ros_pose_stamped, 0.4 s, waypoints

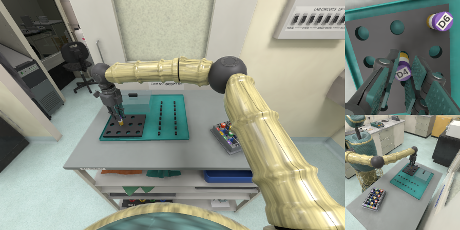R 593 397 88, 0 0 -100, 97 -25 0, 19. Head 11 42. Camera 133 16 554, 73 14 -66, 19 -98 0
pose: {position: {x: 0.5927, y: 0.3975, z: 0.0878}, orientation: {x: -0.790, y: -0.614, z: -0.001, w: 0.000}}
gripper: {position: 0.0193}
head: {pan: 0.187, tilt: 0.726}

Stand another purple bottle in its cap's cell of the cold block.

pose: {position: {x: 0.5949, y: 0.3270, z: 0.1301}, orientation: {x: -0.790, y: -0.614, z: -0.001, w: 0.001}}
gripper: {position: 0.0164}
head: {pan: 0.188, tilt: 0.726}
